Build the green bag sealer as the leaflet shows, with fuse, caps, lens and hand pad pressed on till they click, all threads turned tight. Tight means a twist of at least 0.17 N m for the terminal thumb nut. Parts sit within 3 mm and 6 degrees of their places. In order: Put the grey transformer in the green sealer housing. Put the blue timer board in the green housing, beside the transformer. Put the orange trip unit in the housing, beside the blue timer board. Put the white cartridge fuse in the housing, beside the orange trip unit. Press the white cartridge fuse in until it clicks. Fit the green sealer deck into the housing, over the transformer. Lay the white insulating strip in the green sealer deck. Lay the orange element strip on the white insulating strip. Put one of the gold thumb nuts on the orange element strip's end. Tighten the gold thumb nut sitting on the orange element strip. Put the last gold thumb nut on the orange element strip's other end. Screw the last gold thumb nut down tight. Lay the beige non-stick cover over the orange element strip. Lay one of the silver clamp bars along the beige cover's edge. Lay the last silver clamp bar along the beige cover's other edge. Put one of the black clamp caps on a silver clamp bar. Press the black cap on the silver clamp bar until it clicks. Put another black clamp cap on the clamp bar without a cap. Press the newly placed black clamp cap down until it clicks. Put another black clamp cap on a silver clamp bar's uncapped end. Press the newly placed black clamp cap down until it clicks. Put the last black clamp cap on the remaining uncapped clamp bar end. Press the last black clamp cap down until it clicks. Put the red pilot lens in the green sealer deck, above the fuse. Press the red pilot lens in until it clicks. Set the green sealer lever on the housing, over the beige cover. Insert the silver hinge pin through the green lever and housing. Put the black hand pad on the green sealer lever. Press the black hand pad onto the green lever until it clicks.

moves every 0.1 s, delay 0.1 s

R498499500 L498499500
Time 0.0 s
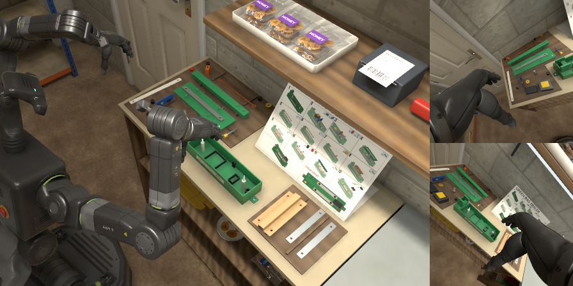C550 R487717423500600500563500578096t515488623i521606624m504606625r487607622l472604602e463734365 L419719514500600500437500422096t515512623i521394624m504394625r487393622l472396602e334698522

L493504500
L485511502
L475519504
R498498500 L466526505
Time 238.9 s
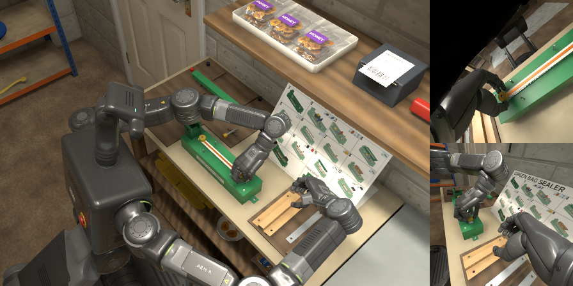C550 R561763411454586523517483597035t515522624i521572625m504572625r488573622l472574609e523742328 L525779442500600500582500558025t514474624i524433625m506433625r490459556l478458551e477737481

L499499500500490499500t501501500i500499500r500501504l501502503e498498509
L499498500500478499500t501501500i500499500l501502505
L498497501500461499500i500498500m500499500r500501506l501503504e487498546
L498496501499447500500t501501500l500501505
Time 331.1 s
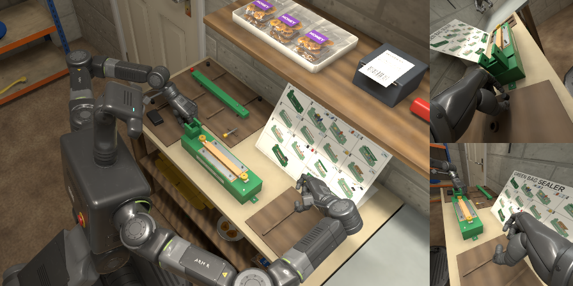C550 R561763411453585523516482597020t516522606i517572608m506543574r490540566l478539559e523735329 L473794509511599492418514556011t515473625i515436626m507456574r490460566l479461559e374749546

Li500506500
Lt500493500i501506500
Lt500492499i501506500
Lt500491499i501506500
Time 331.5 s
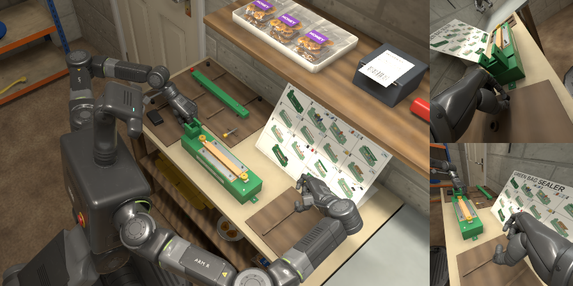C550 R561763411453585523516482597020t516522606i517572608m506543574r490540566l478539559e523735329 L473794509511599492418513556007t515472625i516442626m507456574r490460566l479461559e374749546

Lt500493498i500504499
Lt500488497i501507497m500500499r500500499l500500499
Lt501484495i502511495m500500497r500500497l500500497
Lt501483495
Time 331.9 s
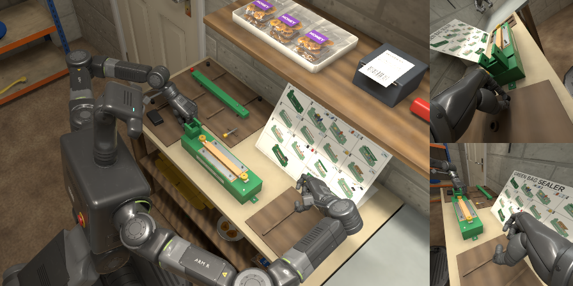C550 R561763411453585523516482597020t516522606i517572608m506543574r490540566l478539559e523735329 L473794509511599492418513556005t515472626i516446626m506456574r490460566l479461559e374749546

Lt501480495i502511496m500500497r500500497
Li502512496m500500497r500500497l501499498
Lm500500497l501499498
Li502514495m500500497r500500497l501499498
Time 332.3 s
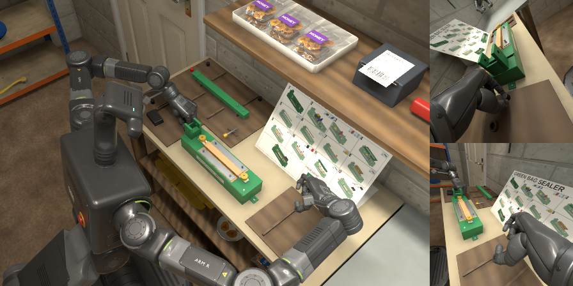C550 R561763411453585523516482597020t516522606i517572608m506543574r490540566l478539559e523735329 L473794509511599492418514556002t515468625i516446626m507456569r490460562l479460556e374749546

Lm500500497l500500498
L500499500500500500500t502483495m500500497r500499497l500500498
hold
Lm500500497r500499498l500499498
hold
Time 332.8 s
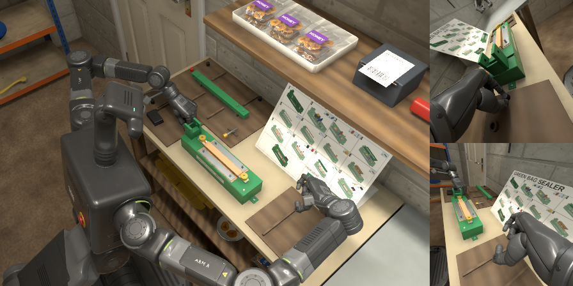C550 R561763411453585523517482597020t516522606i517572608m506543574r490540566l478539559e523735328 L473794509511599492418513556002t515468625i516445626m507456565r490459559l479460553e375749546

hold
Lt502485496i502513495m500499499r500499499
Lt501493498i501506498
Lt500501500i500499500m500500501r500500501
